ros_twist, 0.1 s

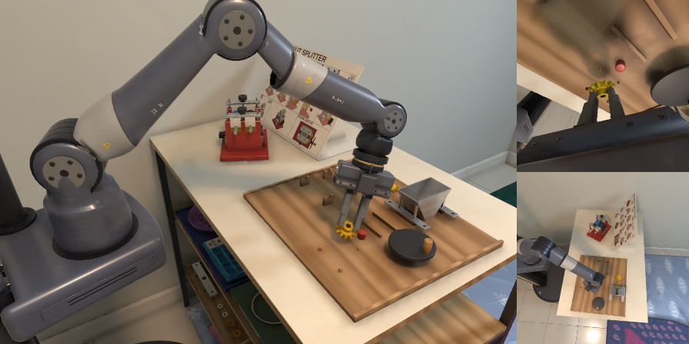R 476 -307 914, -38 -3 -93, 64 -73 -23, 21. Base. Camera -72 -686 1423, 54 67 -51, 76 -65 -3

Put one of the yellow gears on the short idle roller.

twist: {linear: {x: -0.004, y: 0.021, z: 0.002}, angular: {x: 0.12, y: -0.09, z: 0.09}}
gripper: {position: 0.000}
cmd_vel: {linear: {x: 0.000, y: 0.000}, angular: {z: 0.00}}
